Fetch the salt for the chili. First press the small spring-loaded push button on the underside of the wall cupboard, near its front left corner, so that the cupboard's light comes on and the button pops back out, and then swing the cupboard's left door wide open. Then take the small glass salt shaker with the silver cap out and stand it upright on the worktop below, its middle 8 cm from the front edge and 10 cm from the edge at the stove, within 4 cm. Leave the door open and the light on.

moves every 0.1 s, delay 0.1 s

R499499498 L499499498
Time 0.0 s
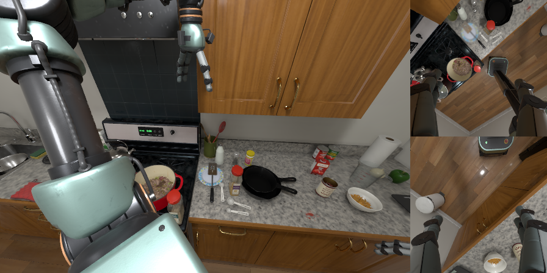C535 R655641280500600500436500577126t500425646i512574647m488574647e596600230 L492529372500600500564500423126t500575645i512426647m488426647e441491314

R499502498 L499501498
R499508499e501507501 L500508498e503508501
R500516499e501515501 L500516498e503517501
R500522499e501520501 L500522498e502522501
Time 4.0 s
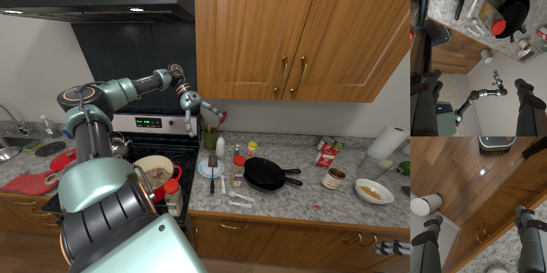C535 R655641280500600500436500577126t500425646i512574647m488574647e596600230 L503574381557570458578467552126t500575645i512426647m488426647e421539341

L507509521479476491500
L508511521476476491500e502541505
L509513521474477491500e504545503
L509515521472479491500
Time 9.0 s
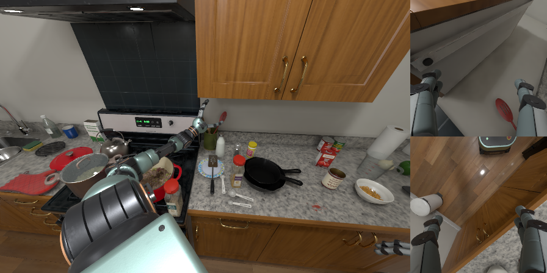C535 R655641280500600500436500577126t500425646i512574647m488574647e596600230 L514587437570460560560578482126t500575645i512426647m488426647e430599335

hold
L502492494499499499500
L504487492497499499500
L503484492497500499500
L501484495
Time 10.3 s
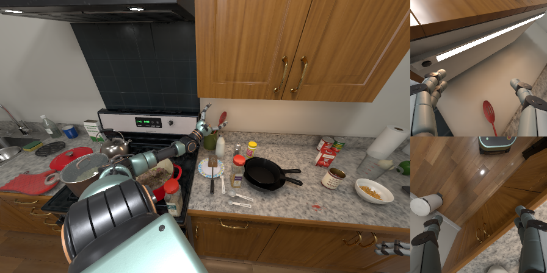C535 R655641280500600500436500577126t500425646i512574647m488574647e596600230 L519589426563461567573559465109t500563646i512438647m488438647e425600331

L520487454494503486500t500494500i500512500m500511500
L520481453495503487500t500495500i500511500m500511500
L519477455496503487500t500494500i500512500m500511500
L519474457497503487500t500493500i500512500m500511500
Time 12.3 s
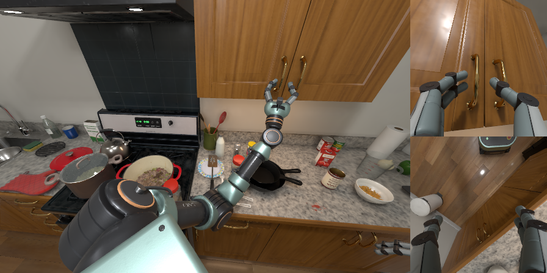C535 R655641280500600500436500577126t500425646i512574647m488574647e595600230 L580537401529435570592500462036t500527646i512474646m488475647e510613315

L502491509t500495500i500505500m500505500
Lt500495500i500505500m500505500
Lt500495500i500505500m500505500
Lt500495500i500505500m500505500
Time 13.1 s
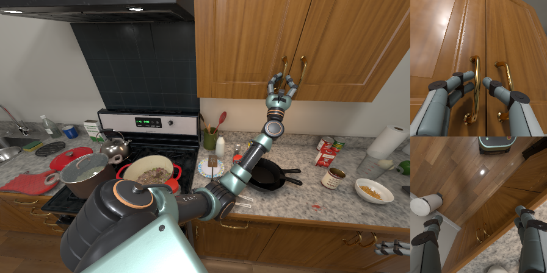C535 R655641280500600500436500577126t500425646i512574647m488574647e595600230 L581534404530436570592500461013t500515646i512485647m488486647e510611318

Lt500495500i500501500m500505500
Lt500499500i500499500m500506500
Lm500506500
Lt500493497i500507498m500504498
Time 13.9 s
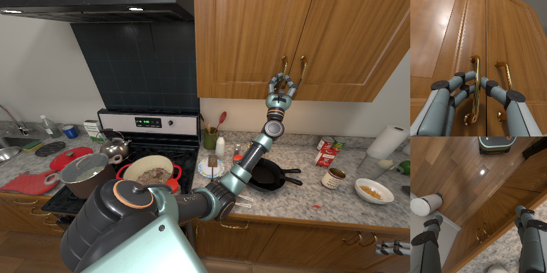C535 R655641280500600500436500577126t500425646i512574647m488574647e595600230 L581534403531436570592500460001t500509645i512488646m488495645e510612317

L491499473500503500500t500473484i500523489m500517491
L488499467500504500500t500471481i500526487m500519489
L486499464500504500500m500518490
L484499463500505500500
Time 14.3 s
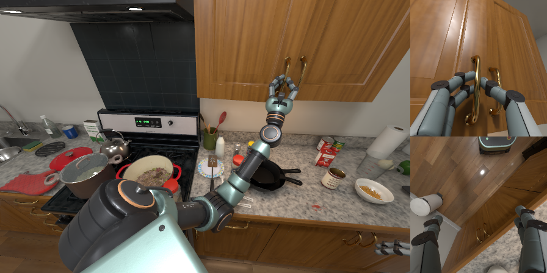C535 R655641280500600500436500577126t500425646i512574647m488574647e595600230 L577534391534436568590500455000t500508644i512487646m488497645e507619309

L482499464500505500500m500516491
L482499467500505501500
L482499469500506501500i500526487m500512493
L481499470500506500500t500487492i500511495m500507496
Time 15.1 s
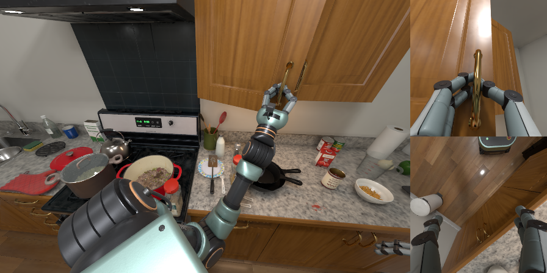C535 R655641280500600500436500577126t500425646i512574647m488574647e595600230 L565534369543436564583500444003t500510643i512487645m488492644e501629293

Lt500522502m500477502
L499499500i500490501m500486501
hold
Li500499500
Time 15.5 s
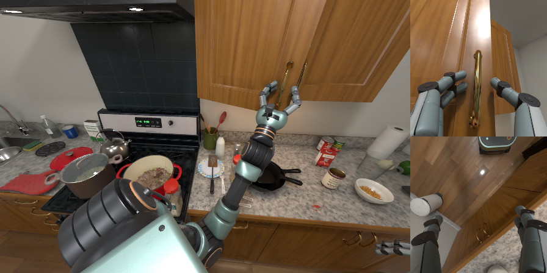C535 R655641280500600500436500577126t500425646i512574647m488574647e595600230 L565534368544436563582501443043t500530645i512470647m488471646e500629293

hold
L498499499
hold
hold
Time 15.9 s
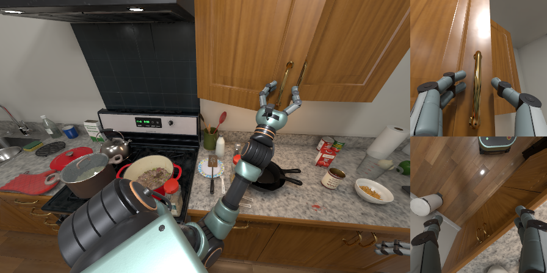C535 R655641280500600500436500577126t500425646i512574647m488574647e595600230 L565534369544436563582501443045t500531645i512470647m488470646e499629293

hold
hold
L495511499499498503500t500509500i500491500m500491500
L491526500498496506500t500517500i500483500m500483500
L489538502497495508500t500524500i500476500m500476500
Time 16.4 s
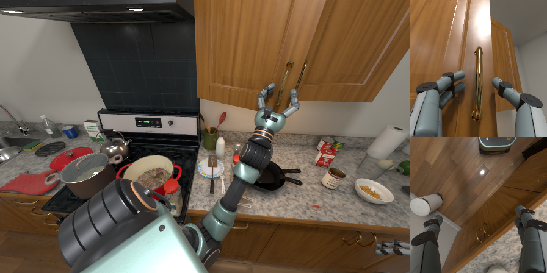C535 R655641280500600500436500577126t500425646i512574647m488574647e595600230 L563540369545439565584504446060t500539646i512462647m488462647e495631291

L490544504496493510500t500526500i500475500m500475500
L490546508495491511500t500518500m500482500
L491547513495489511500
L495543520497488510500
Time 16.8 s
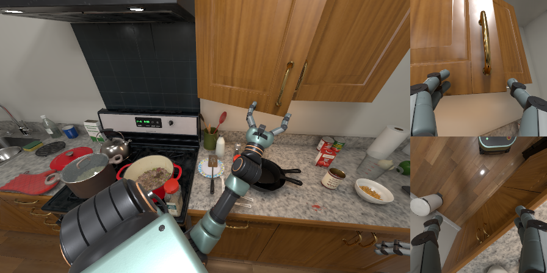C535 R655641280500600500436500577126t500425646i512574647m488574647e595600230 L560558372545449573588513455107t500563646i512439647m488439647e487635286

L499539527500487511500
L503529534503486510500
L505518539505485509500
L507507540507486508500
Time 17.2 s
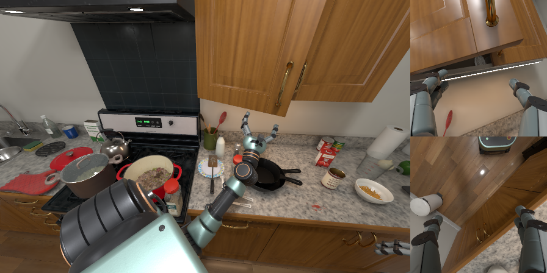C535 R655641280500600500436500577126t500425646i512574647m488574647e595600230 L561574388535454581593529476110t500565646i512438647m488437647e484634294

L507498538509487507500
L505491533511487507500
L502487527512487506500
L498483519513487505500
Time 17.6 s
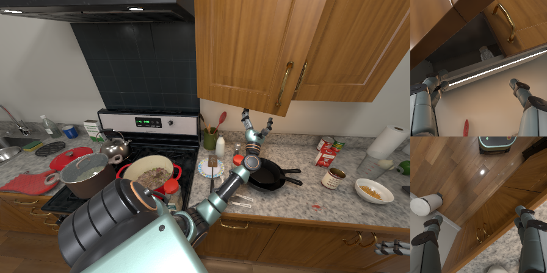C535 R655641280500600500436500577126t500425646i512574647m488574647e595600230 L563572403524444579592540500110t500565646i512438647m488437647e490628307

L494481512513488504500
L490482502512489502500
L487484493512489500500
L484488485510490498500
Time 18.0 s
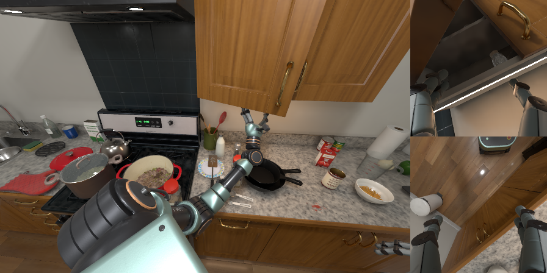C535 R655641280500600500436500577126t500425646i512574647m488574647e595600230 L560565405515432572588542521110t500565646i512438647m488437647e493625312

L482490479508492496500
L481493475506493495500i500498500
L479493473505493494500i500499500
L477493472503494493500
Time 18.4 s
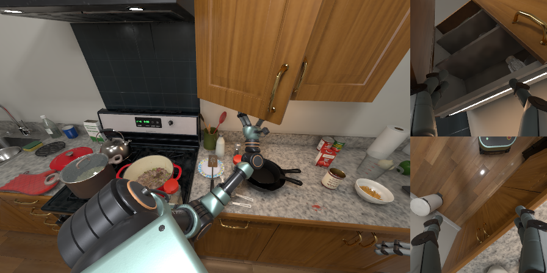C535 R655641280500600500436500577126t500425646i512574647m488574647e595600230 L551562395501423564587532538110t500565646i512437647m488437647e492628308

L475492472501495491500
L472491473499495489500
L470491474498496488500
L467491475498497488500
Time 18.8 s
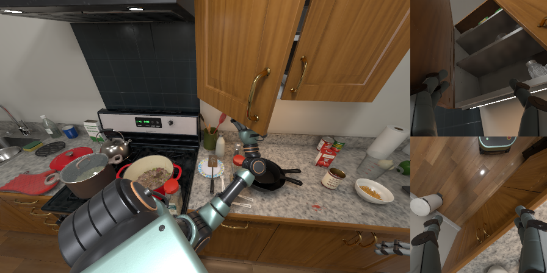C535 R655641280500600500436500577126t500425646i512574647m488574647e595600230 L541559385487424564588521543110t500565646i512437647m488438647e491630301

L465490477497497488500
L464490480496498487500
L464490483495499487500
L462491486495500487500
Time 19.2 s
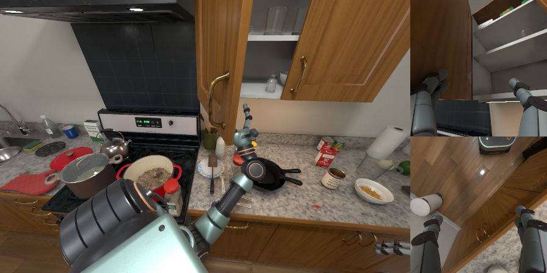C535 R655641280500600500436500577126t500425646i512574647m488574647e595600230 L523555375469434568589505545110t500565646i512437647m488437647e489634290

L462491489495501487500
L465493492495501488500
L468494495496502490500
L474494497496502492500
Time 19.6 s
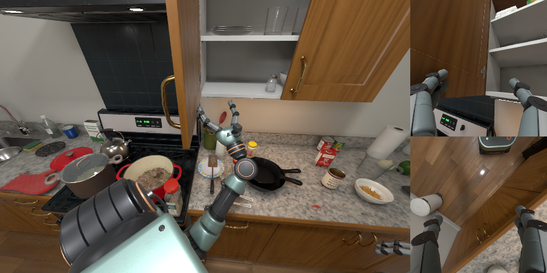C535 R655641280500600500436500577126t500425646i512574647m488574647e595600230 L510552372461444573590494543110t500565646i512437647m488437647e487635288

L480495499497502493500
L489497500498501496500
hold
hold
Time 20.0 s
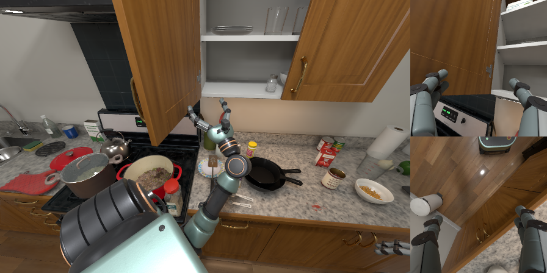C535 R655641280500600500436500577126t500425646i512574647m488574647e595600230 L503551372459450576590488541111t500565646i512437647m488437647e483635290

hold
L499499498
L501499499501501500500t500495500i500503500m500503500
L511498505504504501500t500488500i500511500m500511500
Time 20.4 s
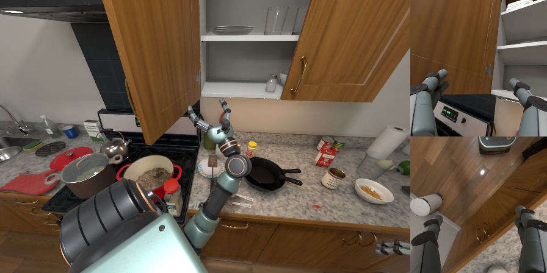C535 R655641280500600500436500577126t500425646i512574647m488574647e595600230 L503551372459450576591488541109t500564646i512438647m488438647e483635290

L524496512507509502500t500488500
L535495518509513503500i500510500m500511500
L543495521511516504500t500495500i500504500m500504500
L545494522511518505500t500496500i500504500m500504500
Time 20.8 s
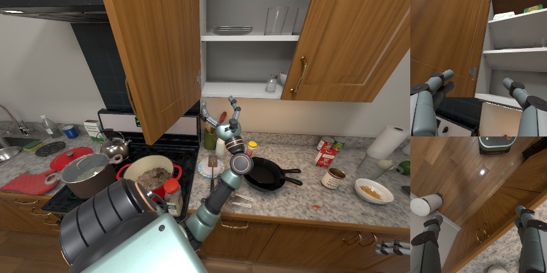C535 R655641280500600500436500577126t500425646i512574647m488574647e595600230 L516549378472440575596488526086t500553646i512449647m488449647e483634295

L546493523511520506500t500502500i500503500m500503500
L545493523510520506500t500490500i500513499m500513499
L543493523508520507500t500499500i500500499m500500499
L542492523506521508500t500487499i500508499m500508499
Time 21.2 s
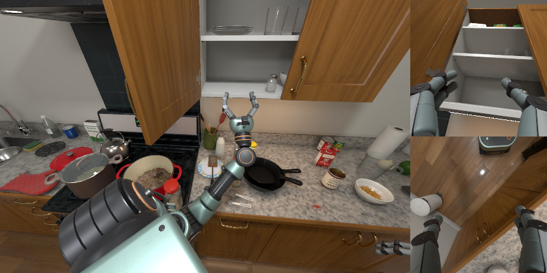C535 R655641280500600500436500577126t500425646i512574647m488574647e595600230 L539546390502427568600496492072t500546646i512457646m488457646e484630308

L540492523504521508500t500503499i500495500m500495500
L538492523503521509500
L535491522501521510500t500506500
L531491522498520512500
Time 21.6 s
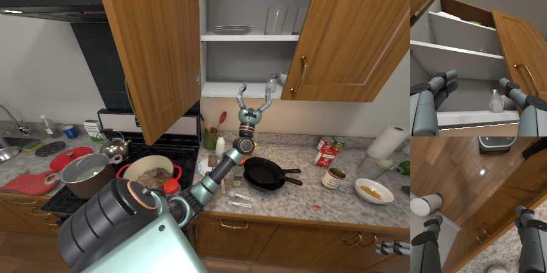C535 R655641280500600500436500577126t500425646i512574647m488574647e595600230 L555544399528425560594507466077t500548645i512454647m488454646e484625317

L526491520497518512500
L516493514496513509500m500499500
L509495508496508507500
L506496505497506506500
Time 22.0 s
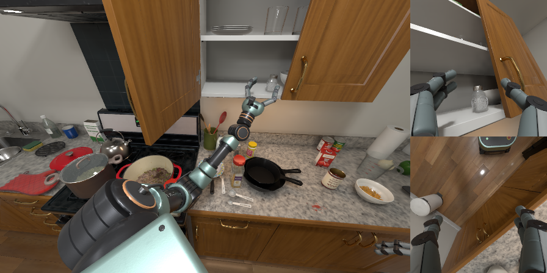C535 R655641280500600500436500577126t500425646i512574647m488574647e595600230 L566541407552434554581518445080t500549645i512452646m488452646e483618328

L506495504498506505500
L506495504497506505500
L504496506496505505500
L503496506495504506500
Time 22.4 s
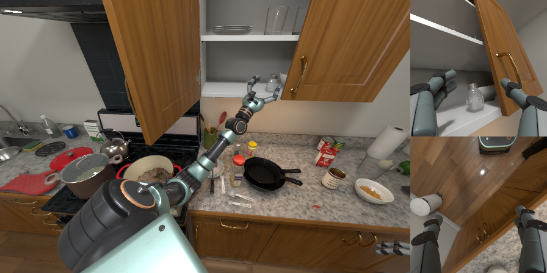C535 R655641280500600500436500577126t500425646i512574647m488574647e595600230 L569540411562442553574521436080t500549645i512452646m488452646e482613333

L503496504495505507500
L503496503494505507500
L502496504494505507500
L502497507490505510500
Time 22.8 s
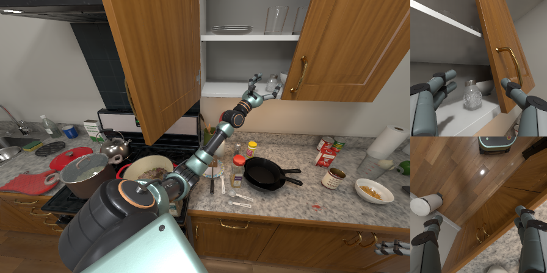C535 R655641280500600500436500577126t500425646i512574647m488574647e595600230 L571540414572454552567523429080t500549645i512452646m488452646e480609337

L501498509486505513500
L499498509483503514500
L497499507482501514500
L496500506481499513500
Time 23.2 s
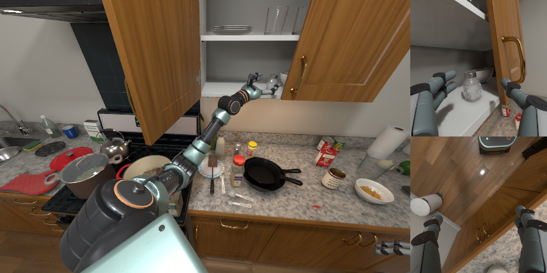C535 R655641280500600500436500577126t500425646i512574647m488574647e595600230 L572540418580478555559518422080t500549645i512452646m488452646e479603342

L496502506481498512500
L498502506481498512500
L499502506482498513500
L500502506485498511500
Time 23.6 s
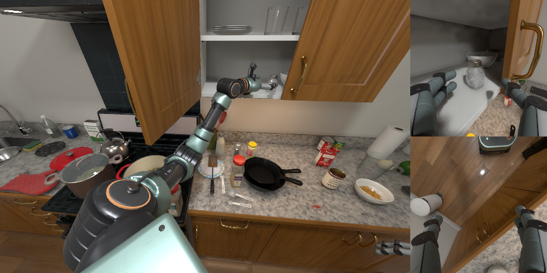C535 R655641280500600500436500577126t500425646i512574647m488574647e595600230 L571543422579513559559505420080t500549645i512452646m488452646e486592347

L500501504488499508500
L500500501494499505500
hold
L499499498500500500500
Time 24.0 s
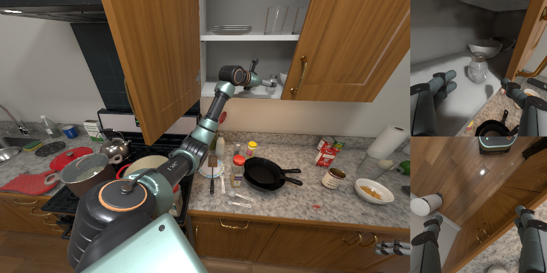C535 R655641280500600500436500577126t500425646i512574647m488574647e595600230 L571543424577526558560501420080t500549645i512452646m488452646e490586348

hold
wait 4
L500499498
hold
hold
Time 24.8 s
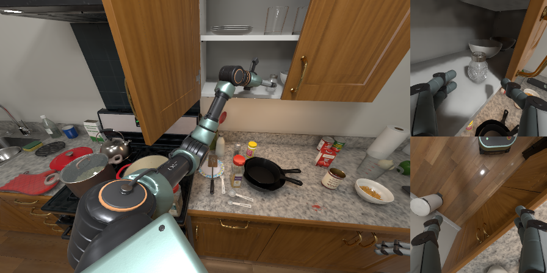C535 R655641280500600500436500577126t500425646i512574647m488574647e595600230 L571544424577525558560501420080t500549645i512452646m488452646e490586348

hold
L505499506497503503500t500499500i500501500m500501500
L511499513495506507500t500494500i500505500m500505500
L515499515495508508500t500497500i500504500m500504500
L516501514495509507500t500496500
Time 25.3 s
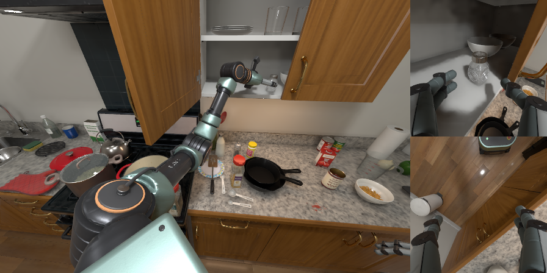C535 R655641280500600500436500577126t500425646i512574647m488574647e595600230 L574544427578532553556501417077t500547645i512454646m488453646e494580349

L516503511496510506500t500490500i500508500m500508500
L514505509497510505500t500501500i500502500m500502500
L512505507499508503500t500501500i500499500
L511505504500506502500i500497500m500498500
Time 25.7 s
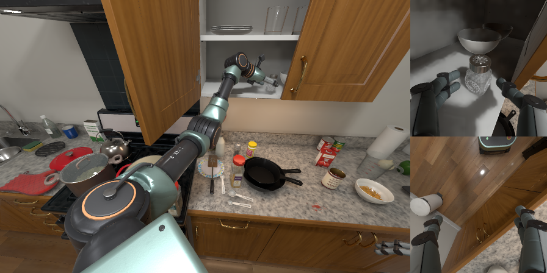C535 R655641280500600500436500577126t500425646i512574647m488574647e595600230 L581546433582542539543500410064t500540646i512460647m488460646e500562349

L507504501500504501500t500501500m500498500
hold
hold
Lt500498500i500502500m500502500
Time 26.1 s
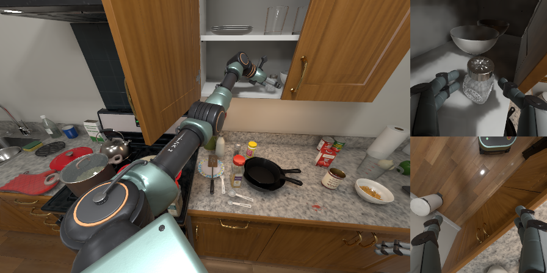C535 R655641280500600500436500577126t500425646i512574647m488574647e595600230 L584548435584544533537500407069t500544646i512457647m488457646e502551349

Lt500495500i500505500m500505500
hold
Lt500495500i500505500m500505500
Lt500495500i500505500m500505500
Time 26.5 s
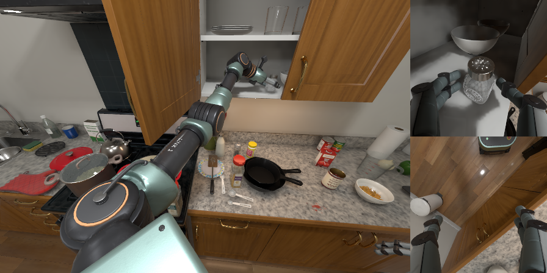C535 R655641280500600500436500577126t500425646i512574647m488574647e595600230 L584548435584544533537500407060t500539646i512462647m488462646e502551349

Lt500495500i500505500m500505500
Lt500495500i500505500m500505500
Lt500495500i500505500m500505500
Lt500495500i500505500m500505500
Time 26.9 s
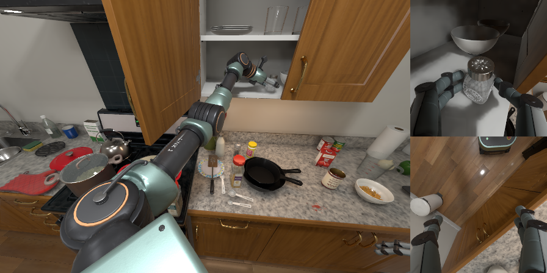C535 R655641280500600500436500577126t500425646i512574647m488574647e595600230 L584548435584544533537500407050t500534646i512467647m488467647e502551349

Lt500499500i500505500m500505500
Lt500501500i500505500m500505500
Li500505500m500499500
Li500505500m500499500
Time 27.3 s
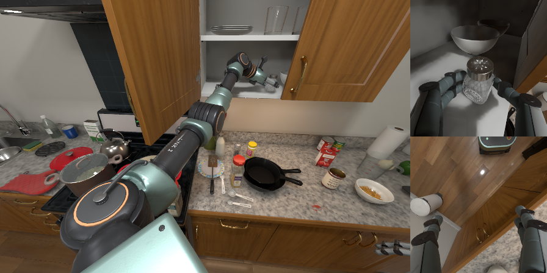C535 R655641280500600500436500577126t500425646i512574647m488574647e595600230 L584548435584544533537500407044t500533646i512472647m488471647e502551349

Li500505500
Lt500498500i500501500m500501500
Lt500492499i500505499m500506499
Lt500485496i500509497m500511497
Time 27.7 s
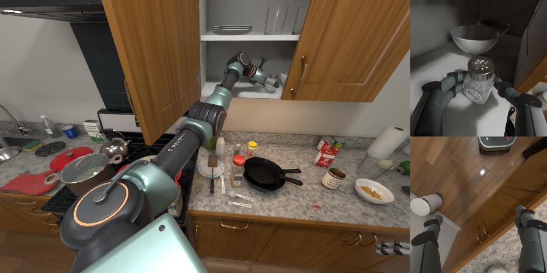C535 R655641280500600500436500577126t500425646i512574647m488574647e595600230 L584548435584544533537500407043t500533646i512475647m488470647e502551349

Lt500483495i500513496m500513497
hold
L499497497t500483495i500514496m500513497
L498495497
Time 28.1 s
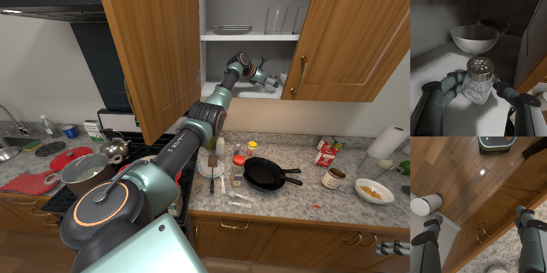C535 R655641280500600500436500577126t500425646i512574647m488574647e595600230 L584548435583544533537500407039t500530645i512476646m488472646e502551348

L498492495500500500500
L497492494
L496492492
L495493490
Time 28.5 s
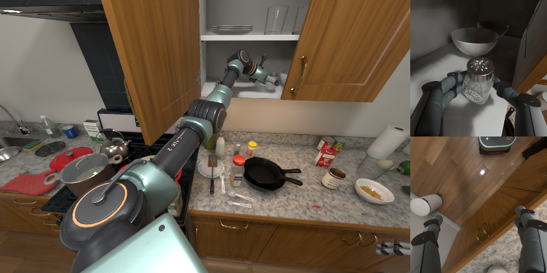C535 R655641280500600500436500577126t500425646i512574647m488574647e595600229 L584545435583544533537500407039t500530645i512476646m488472646e502549348

L496495490
hold
hold
hold
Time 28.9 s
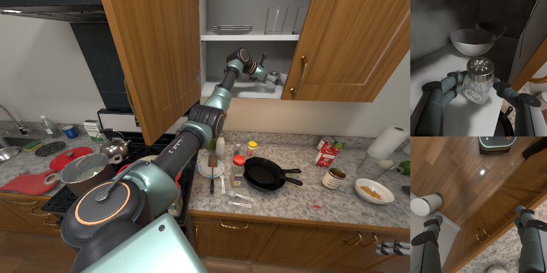C535 R655641280500600500436500577126t500425646i512574647m488574647e595600229 L583544433583544533537500407039t500530645i512476646m488472646e502554349

hold
hold
L498498496
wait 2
L495496488500498500500
